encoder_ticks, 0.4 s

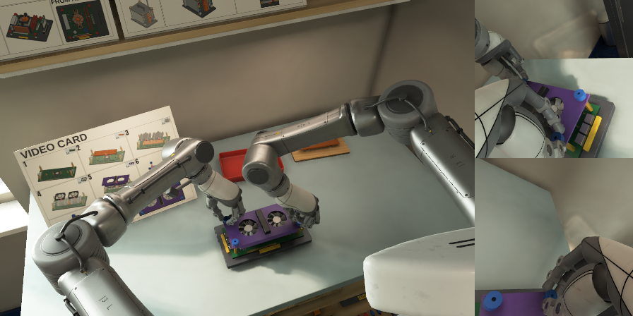R joints 93 28 -105 79 -72 97 7, 531 -86 903, 0 1 -100, -55 -84 -1, 7, tips 17 40 133, 26 63 135, 7 64 135, -11 45 62. L joints 69 45 -68 91 114 -73 -71, 604 99 904, 0 1 -100, 55 84 1, 8, tips 17 -39 133, 25 -63 134, 7 -63 135, -11 -46 61. Torso joints 730. Base. Camera 33 223 1734, 67 -19 -72, -31 -95 -3
3105,2362,852,2942,1227,3150,2123,7,17,40,133,26,63,135,7,64,135,-11,45,62,2838,2556,1278,3078,3350,1213,1244,8,17,-39,133,25,-63,134,7,-63,135,-11,-46,61,730,0,0,2048

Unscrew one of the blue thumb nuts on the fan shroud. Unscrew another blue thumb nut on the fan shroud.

3177,2365,818,3135,976,3073,1815,0,17,53,129,24,56,133,6,57,132,-12,47,60,2794,2684,1199,3325,2979,1552,1976,0,18,-61,124,24,-53,130,6,-52,129,-11,-46,60,730,0,0,2047
